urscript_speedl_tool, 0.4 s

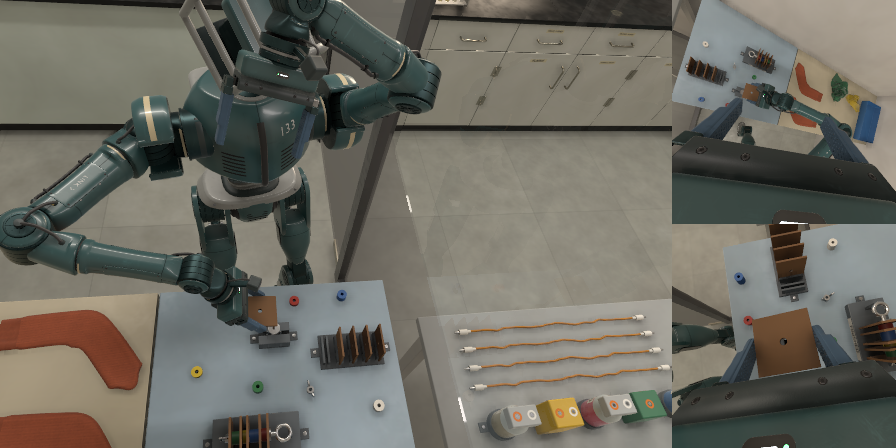R -58 966 390, 56 83 0, 13 -9 -99, 75. L -54 499 471, -20 83 -52, -93 -33 -18, 110. Base. Camera 1153, 10 83 55, 99 -12 0

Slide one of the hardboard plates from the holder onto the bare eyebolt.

speedl(in_tool([0.048, 0.000, 0.052, 0.00, 0.00, 0.00]), a=5) # right
rq_move(103) # right
speedl(in_tool([0.000, 0.000, 0.000, 0.00, 0.00, 0.00]), a=5) # left
rq_move(0) # left
set_base([0.000, 0.000, 0.000])
